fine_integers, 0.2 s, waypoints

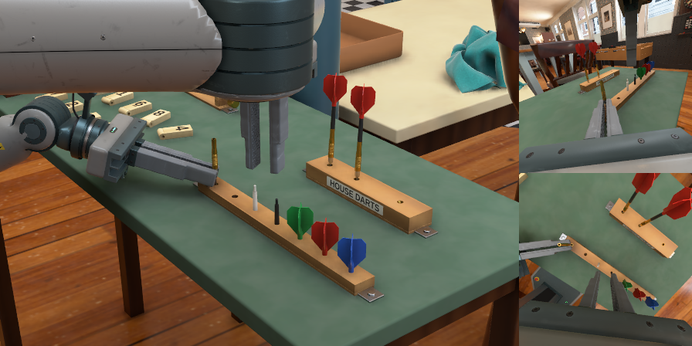R 632 -120 952, 0 -1 -100, 58 -82 0, 24. L 608 11 881, 77 -59 -26, -61 -80 1, 6. Base. Camera 156 -1024 1432, 41 80 -44, 88 -47 -2
63235,-12037,95169,29876,9524,-33,2417,60758,1075,88106,21099,-7062,16079,586,0,0,0

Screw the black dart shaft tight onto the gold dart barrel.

63513,-14140,92848,29223,11346,-15,2417,60803,1077,88113,21091,-7058,16112,0,-4,4,1
